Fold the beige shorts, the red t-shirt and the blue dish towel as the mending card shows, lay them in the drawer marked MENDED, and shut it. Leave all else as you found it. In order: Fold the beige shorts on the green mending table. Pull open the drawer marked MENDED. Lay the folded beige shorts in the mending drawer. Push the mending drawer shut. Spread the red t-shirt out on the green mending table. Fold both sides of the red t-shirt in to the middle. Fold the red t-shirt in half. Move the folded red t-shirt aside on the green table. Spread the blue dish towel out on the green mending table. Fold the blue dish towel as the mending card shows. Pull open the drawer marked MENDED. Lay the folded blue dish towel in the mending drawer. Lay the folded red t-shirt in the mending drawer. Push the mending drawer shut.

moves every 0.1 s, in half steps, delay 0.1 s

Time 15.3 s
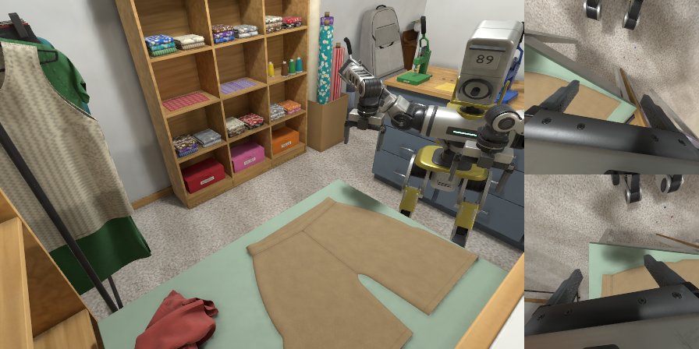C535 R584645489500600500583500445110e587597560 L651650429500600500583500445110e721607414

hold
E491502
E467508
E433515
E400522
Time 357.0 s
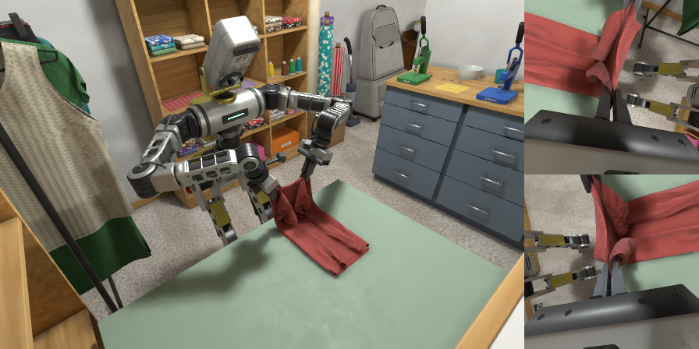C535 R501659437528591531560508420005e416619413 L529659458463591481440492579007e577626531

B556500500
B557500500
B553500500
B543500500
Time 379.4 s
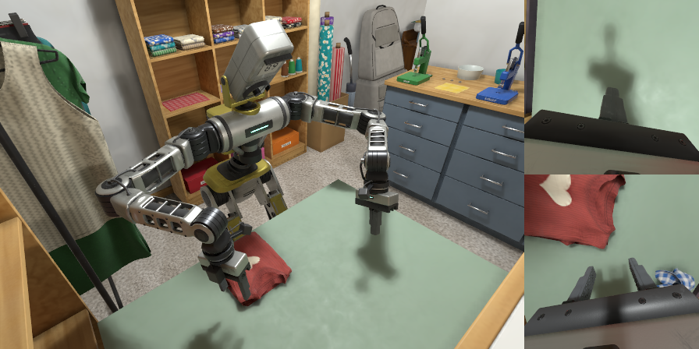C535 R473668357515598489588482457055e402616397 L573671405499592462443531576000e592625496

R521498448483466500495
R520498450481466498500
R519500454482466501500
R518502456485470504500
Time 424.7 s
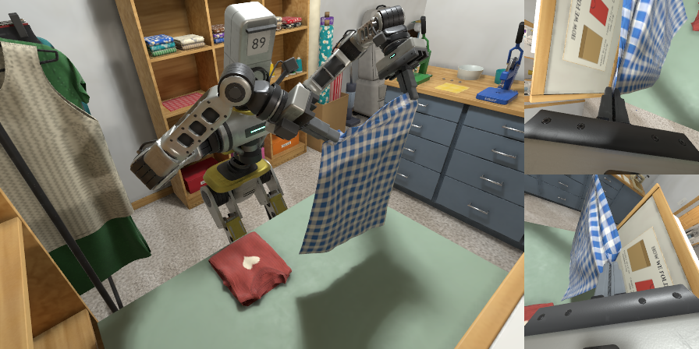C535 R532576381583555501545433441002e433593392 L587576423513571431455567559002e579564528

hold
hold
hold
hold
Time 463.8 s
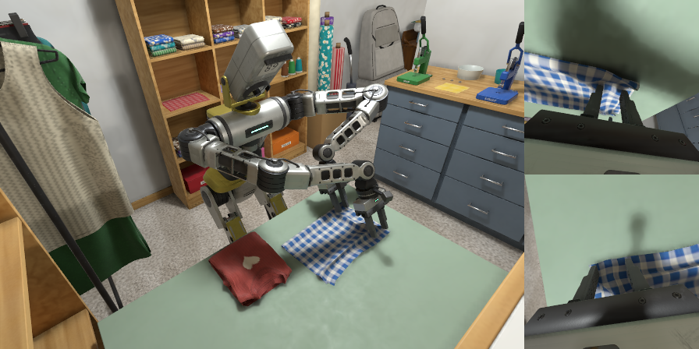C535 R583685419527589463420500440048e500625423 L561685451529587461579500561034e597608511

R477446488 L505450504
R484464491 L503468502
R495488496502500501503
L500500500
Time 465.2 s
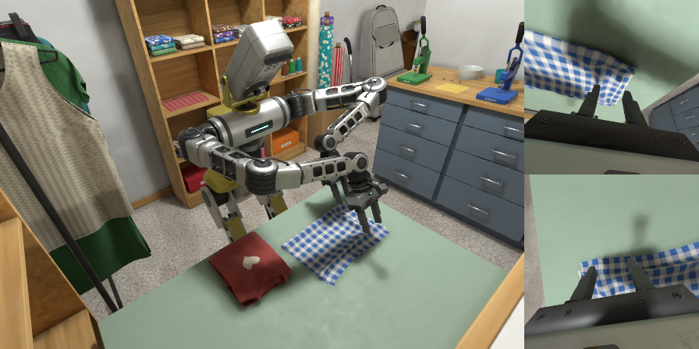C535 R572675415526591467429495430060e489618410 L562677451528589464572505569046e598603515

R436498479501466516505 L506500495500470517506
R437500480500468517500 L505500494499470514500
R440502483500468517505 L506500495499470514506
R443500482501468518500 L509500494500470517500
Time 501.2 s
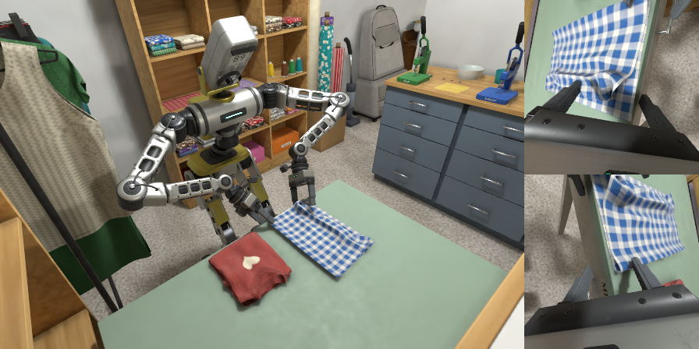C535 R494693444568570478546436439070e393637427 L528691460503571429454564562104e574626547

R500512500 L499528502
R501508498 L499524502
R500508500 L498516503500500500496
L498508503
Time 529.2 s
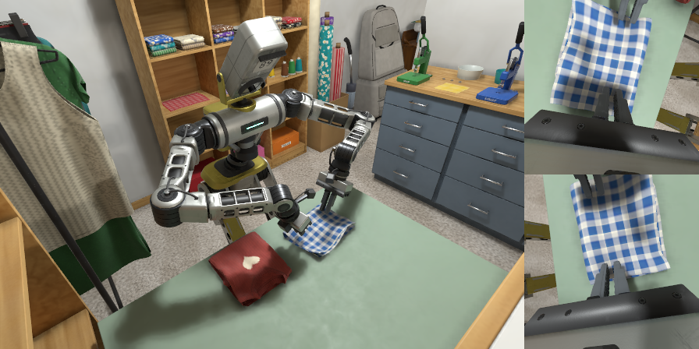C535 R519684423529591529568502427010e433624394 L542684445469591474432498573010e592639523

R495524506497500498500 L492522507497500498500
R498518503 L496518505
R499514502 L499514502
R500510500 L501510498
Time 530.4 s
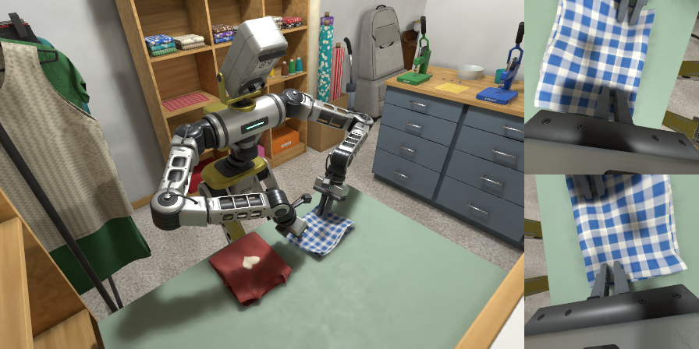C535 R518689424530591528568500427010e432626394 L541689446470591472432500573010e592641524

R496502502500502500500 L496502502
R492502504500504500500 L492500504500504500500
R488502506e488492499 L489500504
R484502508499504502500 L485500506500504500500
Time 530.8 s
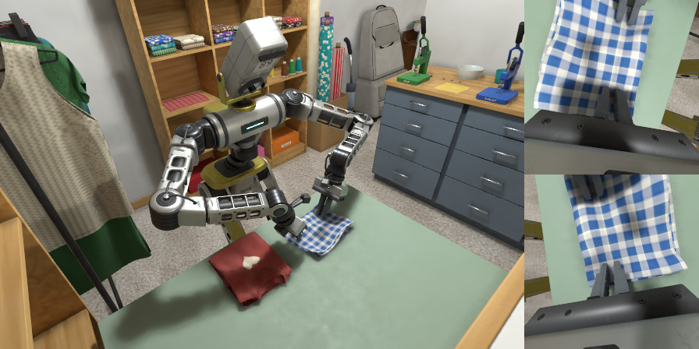C535 R517689424530591528567500426010e431626394 L540689446469591473433500574010e592641524

R480500510 L483502510500504500500
R476502512500504500500 L479502512501504498500
R472502514 L476500512500504500500
R468502516500504500500 L472500511500504500500
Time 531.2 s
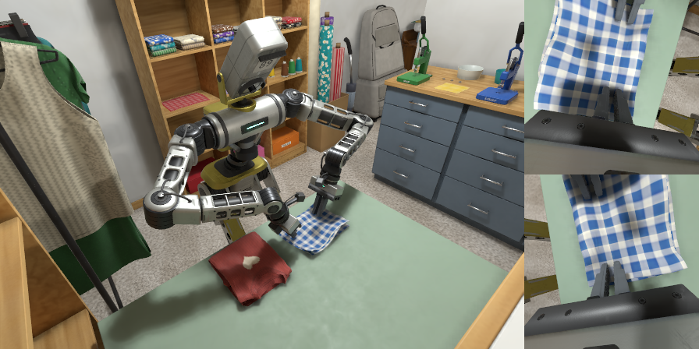C535 R512689427531591526565500424010e426625394 L536689448469591474436500577010e591642524

R467502518 L469500514
R463500520500504500500 L465500516500504500500
R459500522 L462500517
R455502524500504500500 L460502517500504500500
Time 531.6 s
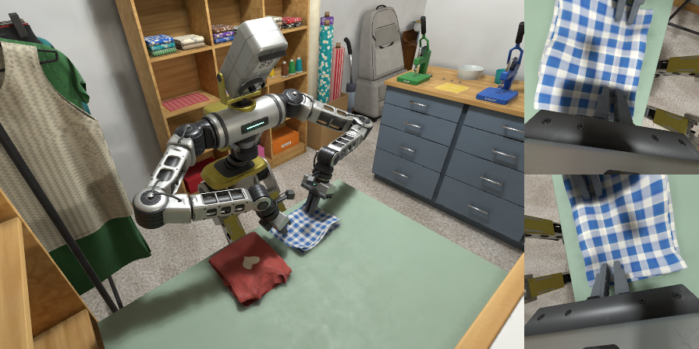C535 R504689431532591526563500422010e419625395 L528689452468591474437500578010e591643522

R454502525 L457502520
R450500527500504500500 L455500524500504500500
R451500526 L456500522
R470502517 L469500514500502500500
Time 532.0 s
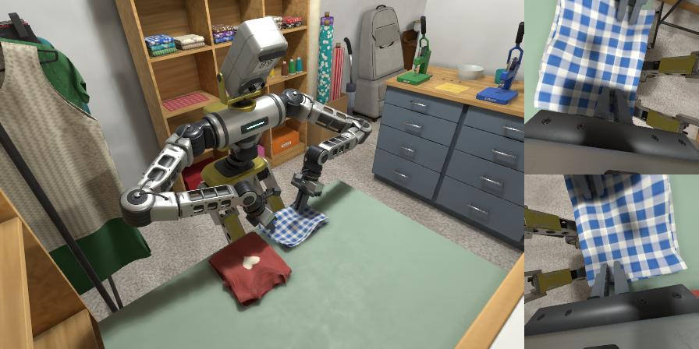C535 R493689437533591524560500420010e409625398 L519689456468591475439500579010e589646519

R490502507
hold
hold
R500488497 L501486498
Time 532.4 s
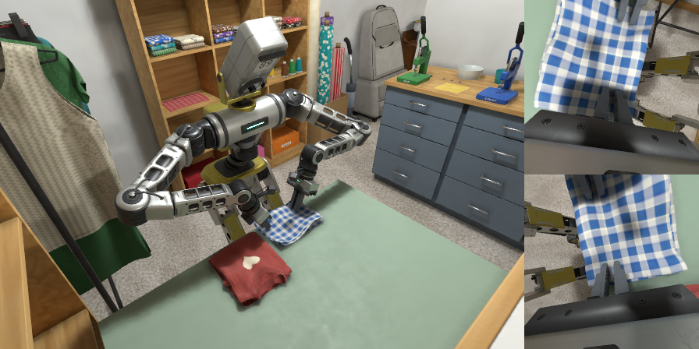C535 R492689438533591525560500420010e408625398 L517689457468591475440500580010e589646519

R500474497 L501472498
R500466500 L500466500
R502466501500500500504e501480498 L500470500500500500503e504478488
R508466493496500499500 L504474495498500496500
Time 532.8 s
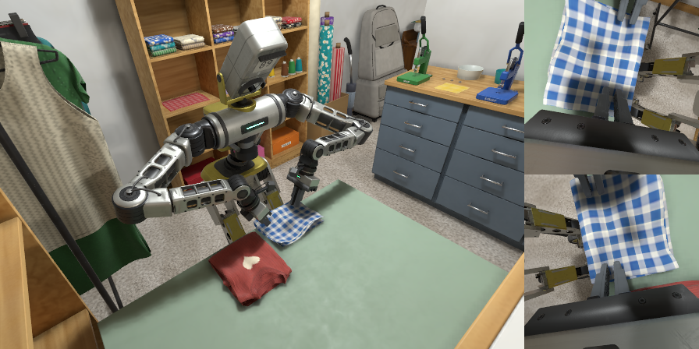C535 R492684437533591525560500420010e407623398 L518683457468591475440500580010e589644518

R515466484491500496505 L506476492493500492500
R527466470488500493500 L514478485490500490500
R540466457488500493503 L521480478490500490505
R552466447489502494500 L528482473492500491500
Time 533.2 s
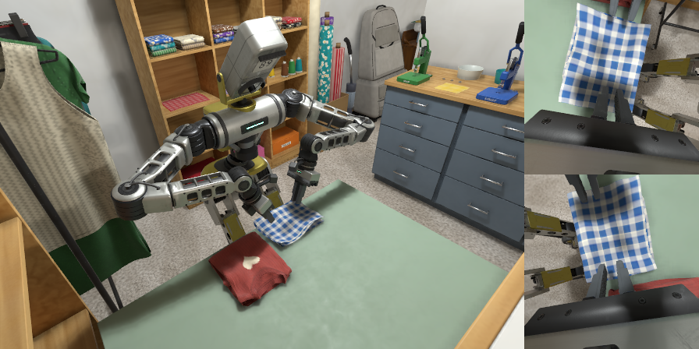C535 R496676433536592518560492421022e409619397 L520678455473592470440508579018e590640515

R560466440489500494504 L530482470492500491500
R565464434488500493500e541482488 L532482467490500490500
R566464432488500493505e540482490 L531484466490500490504
R568464433489500492500e543480492 L530484467490500490500
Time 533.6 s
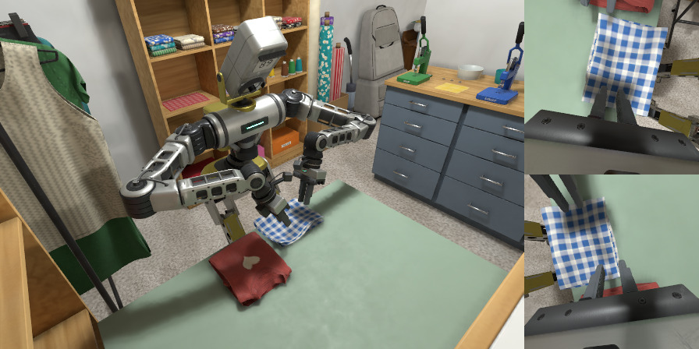C535 R509669419540591510560483421031e416616395 L526675448479591464441517579022e591637515

R566466435488500493506 L527484470490500490503
R567466438485502494500 L526484475490498490500
R569464442483502492507 L525484476490498490500
R572466444480502493500 L524484478488500489500
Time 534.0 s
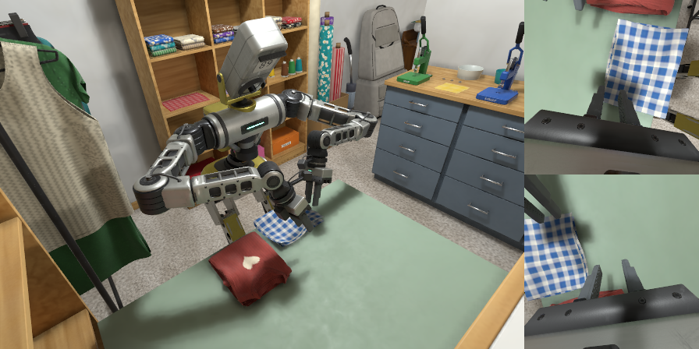C535 R523661406544590502558473423044e427612393 L532671442486590458442527577025e591635514

R578464443480504493506 L522484477488500489506
R582464441480504493500 L521484478488498489500
R579468444483502492500 L520486480491498488500
R551480466489500494500 L513492490493500492500
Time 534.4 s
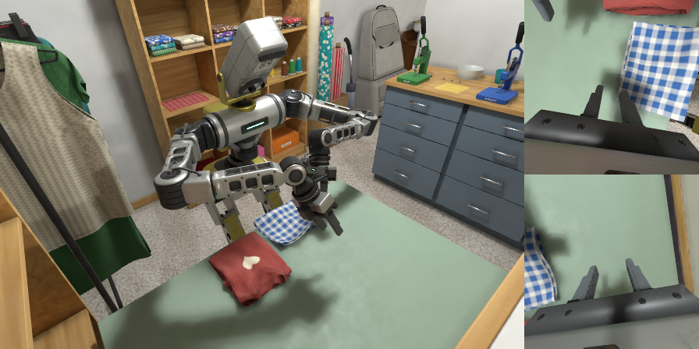C535 R540654394548587489555460427050e440610394 L537668437494587450444538574031e592633513

R517492488494500498500 L505498496
L500500500500500500500
hold
hold
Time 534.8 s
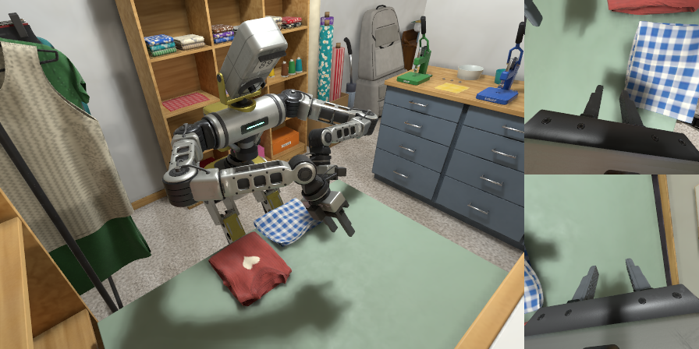C535 R544652391549586485555456428050e445609394 L538667436496586449445541573031e592633513

hold
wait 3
B498500496
B493500483
R497500500 B487500465
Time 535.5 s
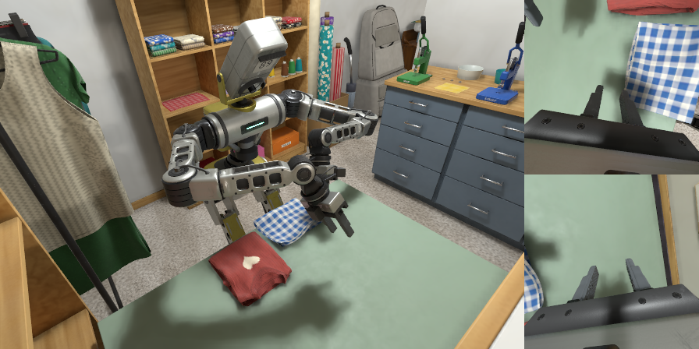C535 R543652390549586485554456428050e445609395 L537667436495586449446540573031e592633513

L497500500 B481501448
B477501438
L497500501 B475502435
B476501439
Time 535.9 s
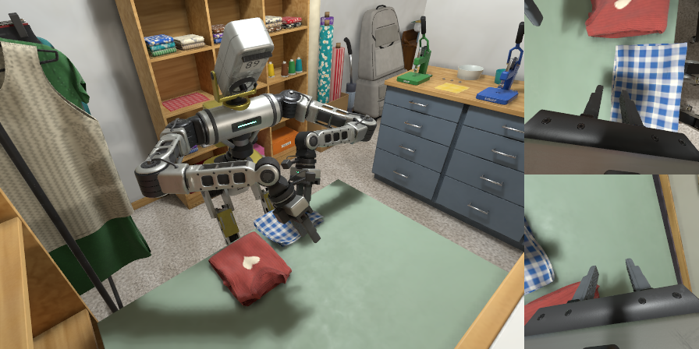C535 R518652388546586477542456420050e425609405 L520667433487586450458541581031e587633502

R500500500 B480501448
B486501463
L503500499 B493501481
R504502499 B495500496
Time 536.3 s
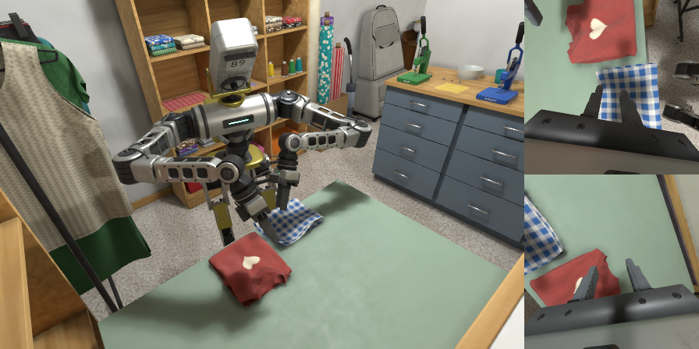C535 R497652389543586471530456415050e404609421 L504667434481586453469541586031e579633491

R504502499 L504500499 B487500502
B474500501
B461500500
B451500500
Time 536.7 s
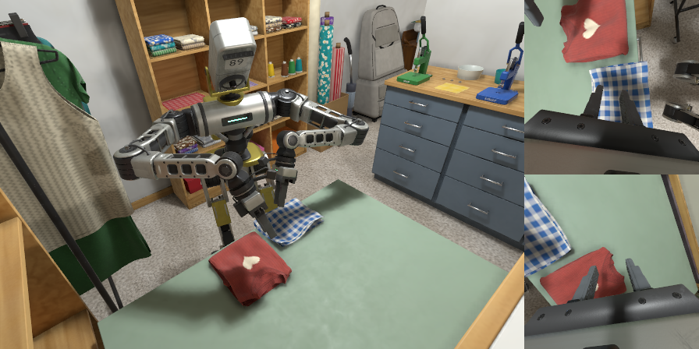C535 R495653396543586471531456415050e402609427 L502667441480586453469540586031e578633496

B443500500
R499498502 B437500500
B434500500
B435500501
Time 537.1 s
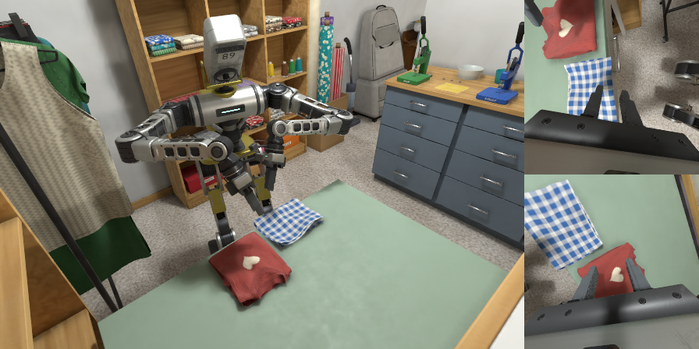C535 R485652423543586471531456415050e392609456 L493667468480586453469541586031e567633525

B439500501
B444500500
B451500500
B461500500
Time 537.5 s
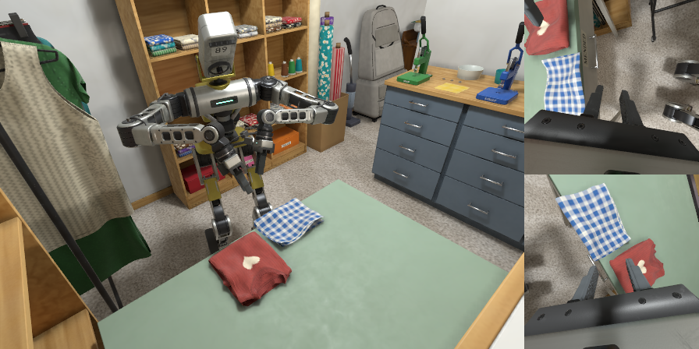C535 R478652444543586471531456415050e385609474 L486667489481586452469541586031e561633544

B473500500
B486500500
hold
hold
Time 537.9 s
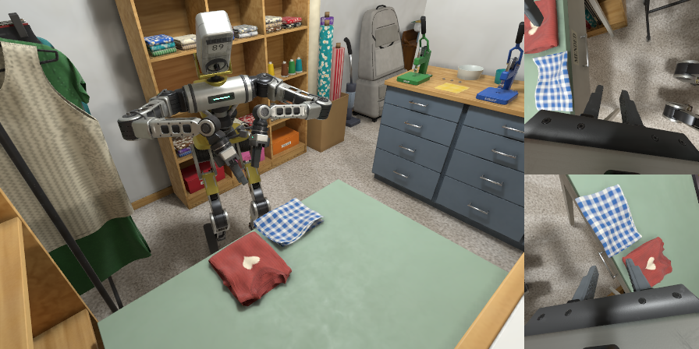C535 R475652454543586471531456416050e381609486 L482667499481586452469541586031e557633556

hold
hold
hold
hold
R500504500 L500504500
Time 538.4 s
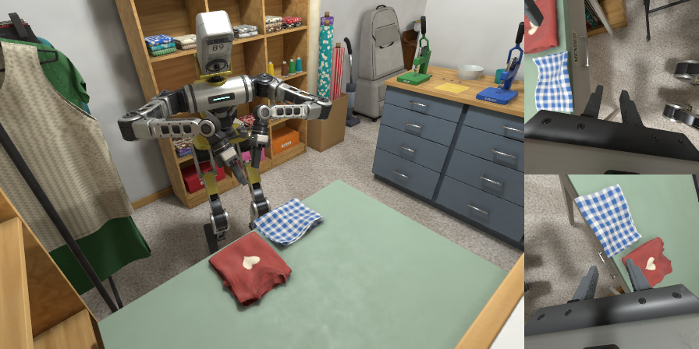C535 R475652453543586471531456415050e381609486 L482667498481586453469541586031e557633556

R500518500e500518500 L500518500e500518500
R500536500e500536500 L500536500e500536500
R500548500e500546500 L500548500e500546500
R500550500e500546500 L500550500e499548502
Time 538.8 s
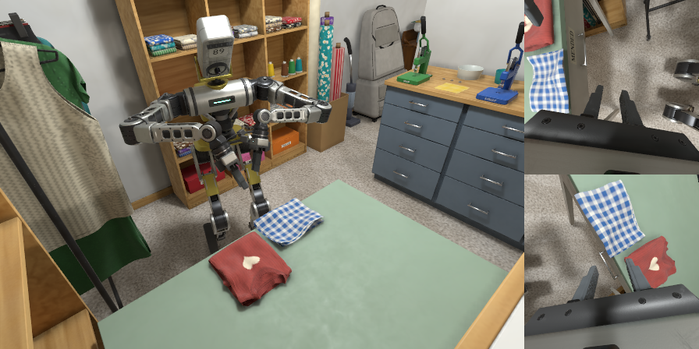C535 R475658453543586471531456415050e381613486 L482672498481586453469541586031e557637556

R500548500e500544500 L500548500e499546502
R500540500e500540500 L500538500e500538500
R500524500e500530500 L500522500e501528498
R500506500
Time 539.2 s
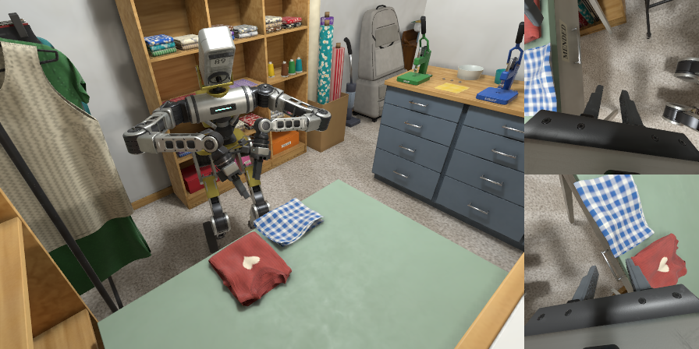C535 R475667453543586471531456415050e381622486 L482682498481586453469540586031e557646556

L500500500
hold
hold
hold
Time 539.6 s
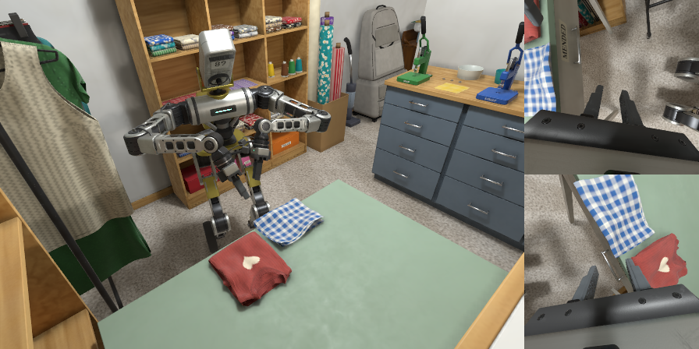C535 R475667453543586471531456415050e381624486 L482682498481586453469541586031e557648556

L491516488493494495500
L482528474486486493500
L479534465482484491500
L482534460482484490500
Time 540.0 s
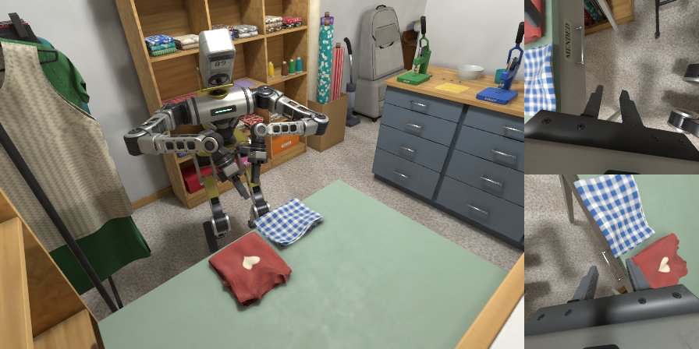C535 R475667453543586471531456415050e381624486 L480687494488582444465549580031e552651551

L486536457482484490500
L487536453482484491503
L490538450482484491500
L492538446482484490500
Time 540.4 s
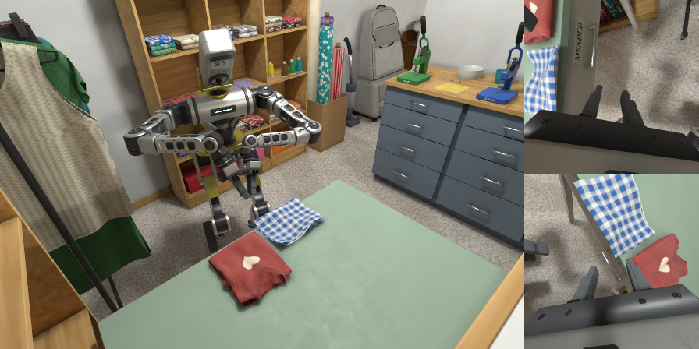C535 R475667453543586471531456415050e381624486 L477693485500576435460560570034e546656547

L490540444482484490500
L491540442482484491500e456510469
L494544434482490491500e460478458
L500546422483498488500e457448449
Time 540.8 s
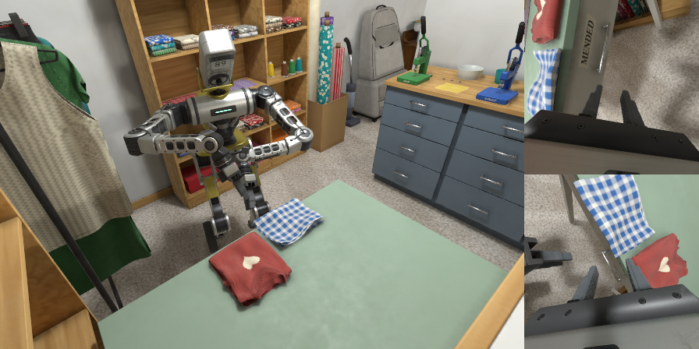C535 R475667453543586471531456415050e381624486 L475704471514565425458572555034e534659538

L506548411485500488500e447440447
L509548408485500488500e435448451
L511544415485500488500e427462459
L511538427485500488500e428476470
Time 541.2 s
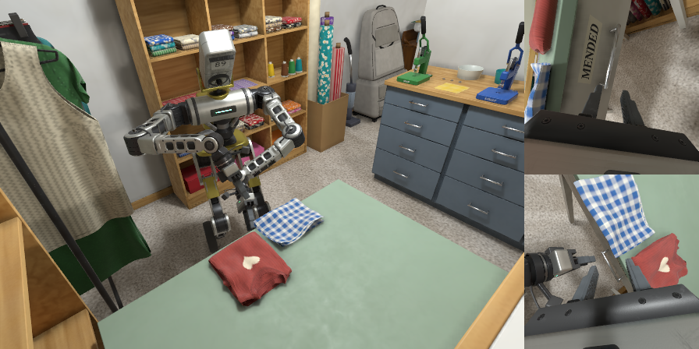C535 R475667453543586471531456415050e381624486 L477714452520554418466582546034e520649528

L511528445489500494500e448496484
L508522458e472510496
L509520469e481516500
L507520473
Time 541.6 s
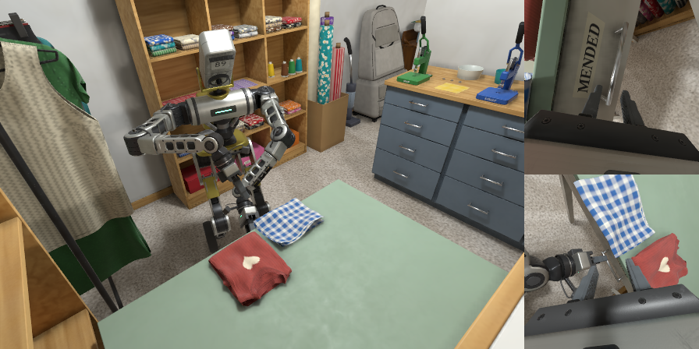C535 R475667453543586471531456415050e381624486 L479718442521549416468585542034e513649526

L507518475
L505512479
L503508486
L501506492
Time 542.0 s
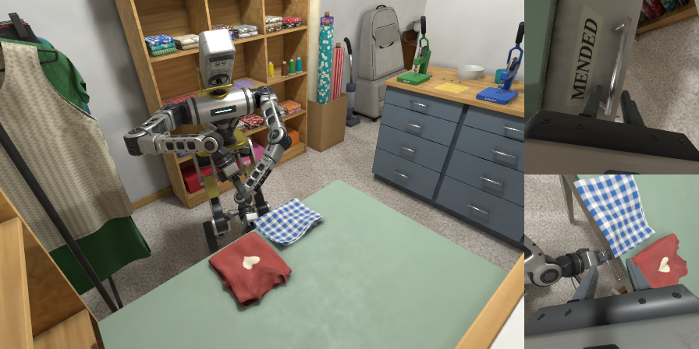C535 R475667453543586471531456415050e381624486 L480722437521550416468585542034e509652526

L502504494
L501502498
hold
L500500500500500500489
hold
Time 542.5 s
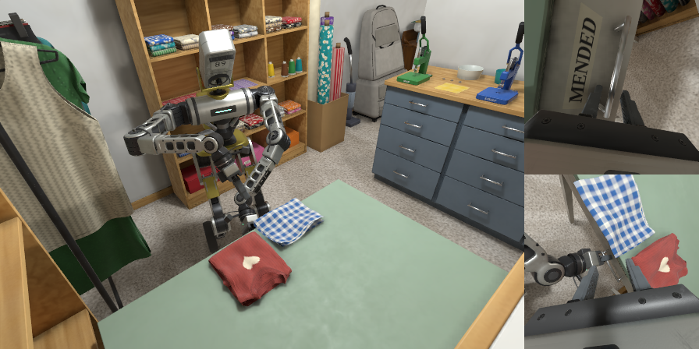C535 R475667453543586471531456415050e381624486 L480722437521550416468585542034e508653526

hold
hold
L500500500500500500489
hold
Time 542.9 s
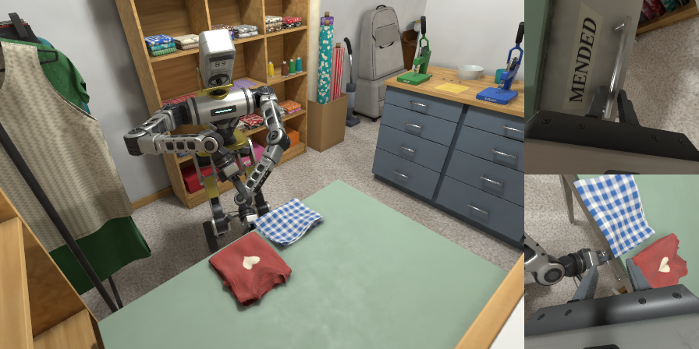C535 R475667453543586471531456415050e381624486 L480722436521550416468585542023e508653526

L500500500500500500488
hold
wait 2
L495502507
L492502512
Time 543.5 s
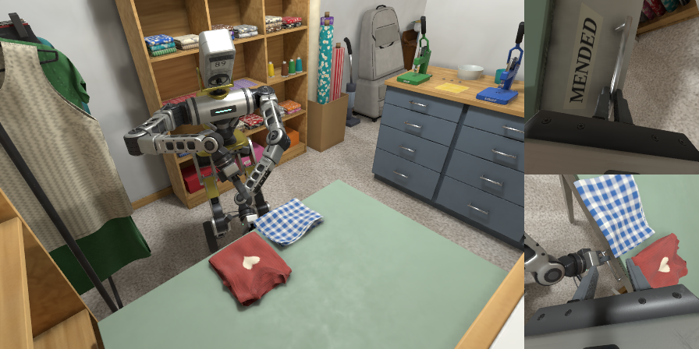C535 R475667453543586471531456415050e381624486 L480722436521550416468585542010e508653526

L486502521
L479502531
L467502546
L459502555e499488496
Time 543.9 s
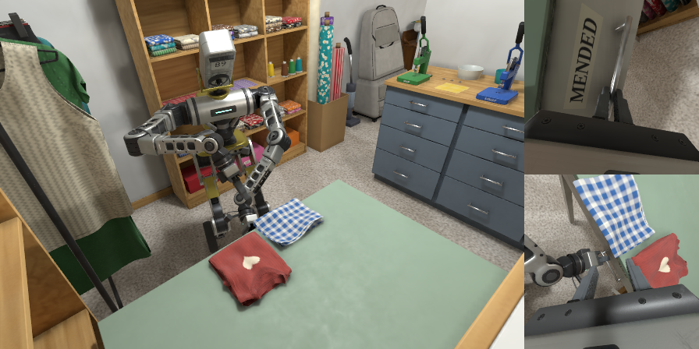C535 R475668453543586472531456415050e381624486 L479722438522549415469585541010e509653526

L451502565e496486494
L445502572e491490495
L441502577
L441504577
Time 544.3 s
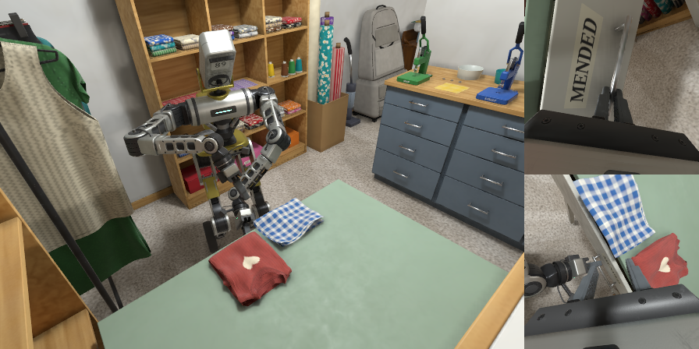C535 R475668453543586472531457415050e381624486 L473722447522549415469586541010e508651525

L442504575505502504500
L442504575506502506500
L442504575508502507500
L441504577508502507500
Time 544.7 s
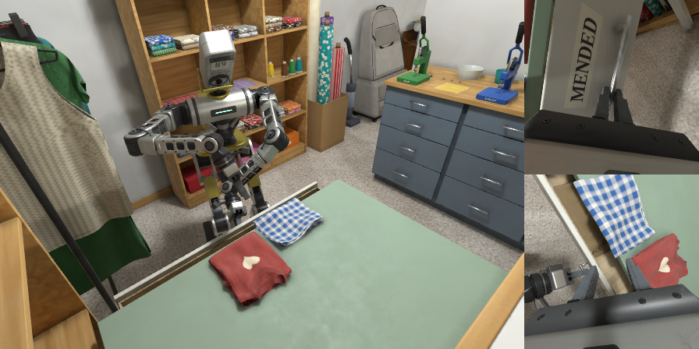C535 R475667453543586471531456415050e381624486 L464722458522550416468585542010e506651525

L441504577508502507500
L438504578508502507500e475506499
L438504578508502507500
L438504578508502507500
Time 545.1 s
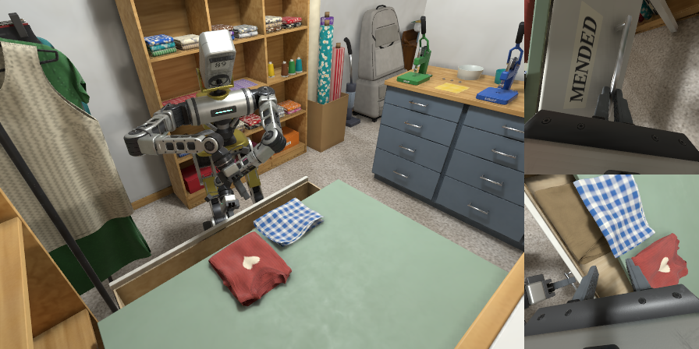C535 R475667453543586471531456415050e381624486 L455722470521553418466583545010e503652525

L439504576508502507500
L442504575508502507500
L442504573510504508500
L445504570509504510500
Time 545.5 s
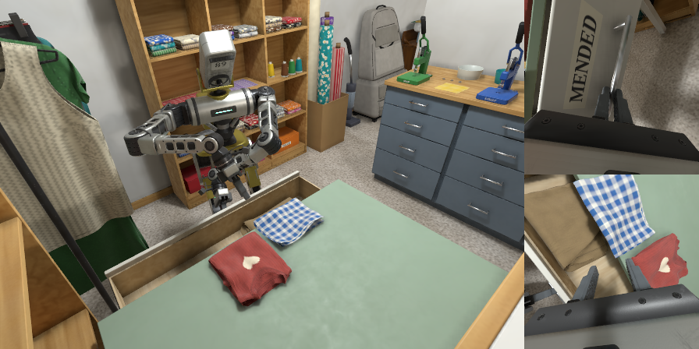C535 R475667453543586471531456415050e381624486 L446722481520556420464580547010e498654526

L447504564507504509500
L451504561507504509500
L455504556507504509500
L458504553507504509500
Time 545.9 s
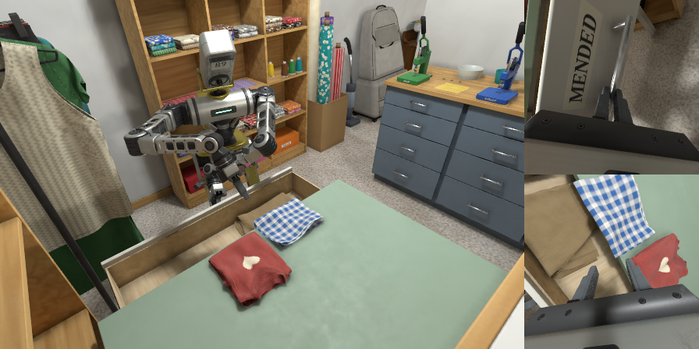C535 R475667453543586471531456415050e381624486 L439722491518560422462578550009e493657526

L460504547
L464504542
L468504537
L471504534
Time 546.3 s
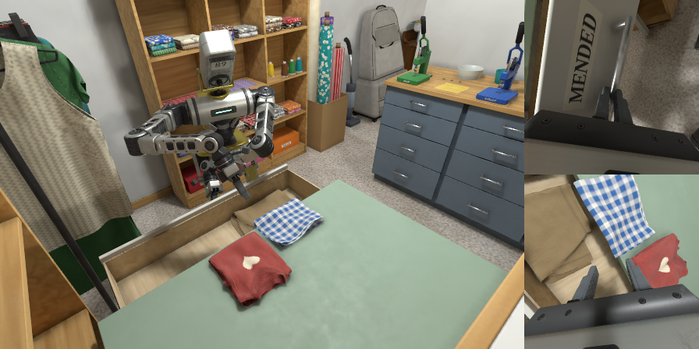C535 R475667453543586471531456415050e381624486 L435722497517561423461576551009e490658527

L475504527
hold
hold
L484504515504504506510
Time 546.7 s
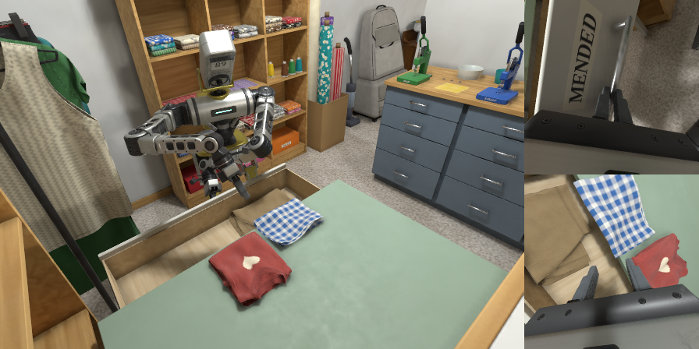C535 R475667453543586471531456415050e381624486 L433722499517561423461576551009e488659528

L487504512504504506525
hold
hold
L498494506
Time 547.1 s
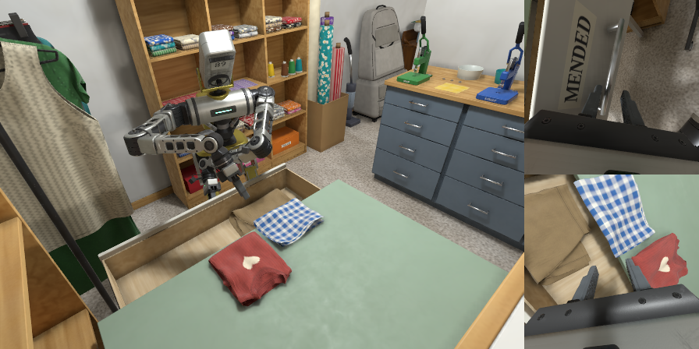C535 R475667453543586471531456415050e381624486 L432723500515563424460574554034e488659528

L496488518
L495480526
L499472527
L506458524505500504500
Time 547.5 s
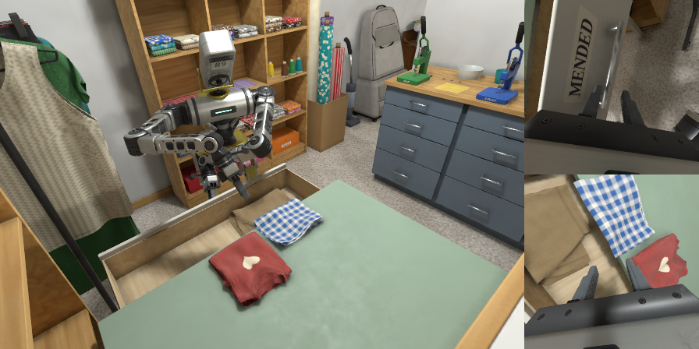C535 R475667453543586471531456415050e381624486 L431718505514563424460574554034e488658528

L517442523507502509504
L527426525509504512500
L531418526510504514500e552434480
L533420527510504514500e545410480
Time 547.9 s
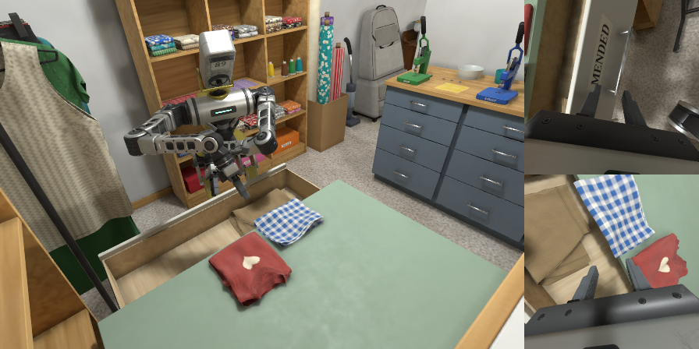C535 R475667453543586471531456415050e381624486 L436703510507569428455567559038e498650524

L536426525509504512505e545410486
R501506498498494499500 L541440515506502508500e546422495
R503510499494486498503 L548450502501502504503e551424501
R504516495493482495500 L561456484499502502500e574432512
